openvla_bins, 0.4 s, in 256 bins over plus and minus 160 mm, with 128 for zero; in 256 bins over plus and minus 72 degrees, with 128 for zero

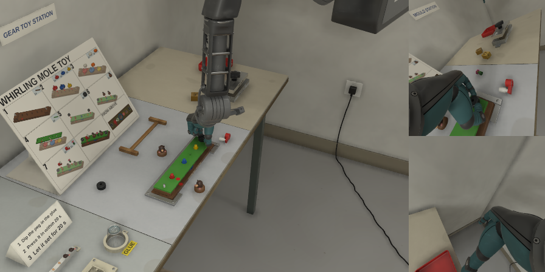R 89 -502 1797, -21 91 36, -14 -39 91, 72, tips 15 -12 123, 16 105 124, 6 44 75, -10 40 66. L -6 16 1393, -1 79 61, 42 56 -72, 8, tips 19 -31 106, 18 -64 107, 7 -44 69, -10 -40 61. Base. Camera 862, 1 -80 -59

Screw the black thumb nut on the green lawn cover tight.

128 128 128 128 128 128 191 128 128 128 128 128 128 128 128 128 128 128 128 128 129 128 128 118 120 27 129 136 130 126 119 130 128 128 129 128 128 129 128 128 128
